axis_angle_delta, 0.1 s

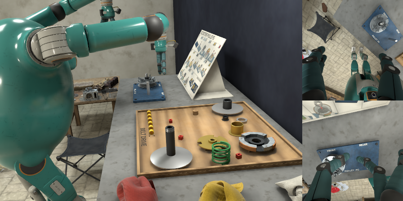R 579 -134 119, 1 -1 -100, -70 -71 0, 58, tips 0 -16 145, 12 103 128, -12 17 147. L 488 148 284, 0 0 -100, 0 -100 0, 126, tips 0 75 145, 12 -74 147, -12 -74 147. Base. Camera -317 -1100 441, 60 72 -34, 75 -66 -7

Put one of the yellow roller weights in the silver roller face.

right position: -4.1 -3.0 -0.9; rotation: 0.07 0.07 0.99 7.0; gripper: 5.8; thumb: 0.0 0.0 0.0; index: 0.0 0.0 0.0; middle: 0.0 0.0 0.0
left position: 0.0 0.0 0.0
base: 0.0 0.0 0.0
